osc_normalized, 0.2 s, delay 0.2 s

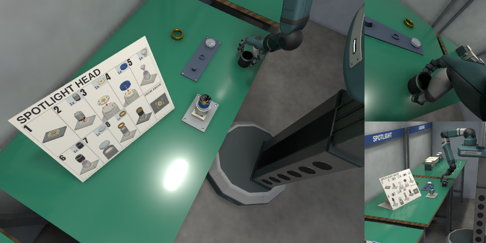R 322 -181 41, 0 0 -100, 80 -61 0, 70, tips 15 4 124, 24 90 125, 7 90 125. Camera 345 534 757, 11 -39 -92, -89 -45 8

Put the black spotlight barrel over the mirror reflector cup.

[0.000, 0.000, 0.000, 0.000, 0.000, 0.000, -0.29, 0.000, 0.047, 0.000, 0.001, -0.041, -0.004, 0.000, -0.032, 0.000]
